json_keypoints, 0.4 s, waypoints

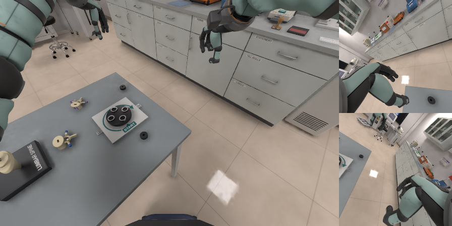R 582 -109 280, 0 0 -100, 97 25 0, 28, tips 13 12 93, 13 68 93, 5 37 65. L 760 249 280, 0 -1 -100, -100 0 0, 48, tips 13 -9 105, 18 -70 105, 3 -70 106. Base. Head 0 36. Camera 222 0 477, 62 0 -79, 0 -100 0
{"right": {"points": [582.1, -108.8, 399.8, 559.0, -114.6, 279.8, 605.2, -102.5, 279.8], "thumb": [13.5, 12.4, 93.2], "index": [12.9, 68.4, 93.5], "middle": [5.3, 37.2, 65.0]}, "left": {"points": [759.9, 249.7, 400.4, 725.5, 248.7, 280.5, 794.0, 249.0, 280.4], "thumb": [12.6, -8.5, 104.8], "index": [18.0, -69.6, 105.4], "middle": [3.3, -69.6, 105.6]}, "base": [0.0, 0.0, 0.000], "head": [0.000, 0.628]}

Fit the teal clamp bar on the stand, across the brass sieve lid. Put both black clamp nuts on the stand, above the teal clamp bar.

{"right": {"points": [581.7, -108.6, 400.1, 533.0, -121.1, 280.1, 630.3, -95.6, 280.1], "thumb": [12.1, -30.8, 89.4], "index": [18.0, 109.0, 90.2], "middle": [3.1, 110.7, 91.0]}, "left": {"points": [759.7, 249.9, 400.7, 725.2, 248.8, 280.8, 793.7, 249.1, 280.7], "thumb": [12.6, -8.6, 104.9], "index": [18.0, -70.0, 105.4], "middle": [3.4, -70.3, 105.5]}}
